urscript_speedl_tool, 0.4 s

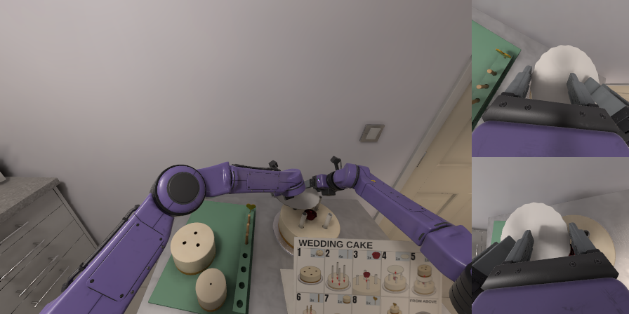R 320 480 564, -29 74 61, 95 28 11, 72. L 194 479 547, 13 73 67, 95 -29 12, 71. Base. Camera 719, 0 50 86, 100 0 0

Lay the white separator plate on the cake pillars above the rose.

speedl(in_tool([0.000, 0.000, 0.000, 0.00, 0.00, 0.00]), a=5) # right
rq_move(64) # right
speedl(in_tool([0.000, 0.000, 0.000, 0.00, 0.00, 0.00]), a=5) # left
rq_move(65) # left
set_base([0.000, 0.000, -0.079])
